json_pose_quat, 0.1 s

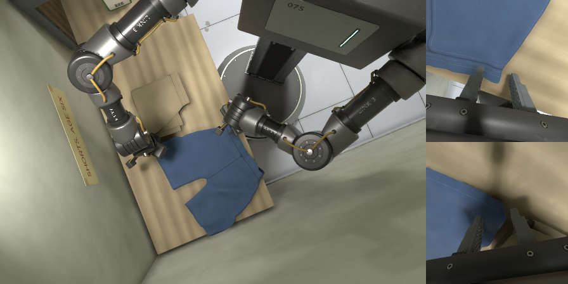R 509 -339 41, 1 9 -100, -16 -98 -9, 44. L 342 -110 41, 20 -9 -98, -66 -75 -7, 42. Base. Camera 497 -123 1226, -7 -2 -100, -32 95 0
{"right": {"position": [0.509, -0.339, 0.041], "rotation": [0.046, -0.996, 0.081, -0.003], "gripper": 0.044}, "left": {"position": [0.342, -0.110, 0.041], "rotation": [0.006, 0.929, -0.352, 0.110], "gripper": 0.042}, "base": [0.000, 0.000, 0.000]}

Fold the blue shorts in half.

{"right": {"position": [0.509, -0.339, 0.031]}, "left": {"position": [0.343, -0.110, 0.032], "rotation": [0.005, 0.929, -0.352, 0.111]}}
